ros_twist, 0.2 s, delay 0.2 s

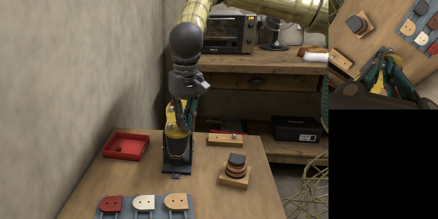R 627 221 173, 0 -1 -100, 87 49 0, 11. Camera 547 927 535, 18 -89 -41, -98 -19 -2

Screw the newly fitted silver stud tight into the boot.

twist: {linear: {x: 0.000, y: 0.000, z: 0.005}, angular: {x: 0.00, y: 0.01, z: 0.28}}
gripper: {position: 0.024}
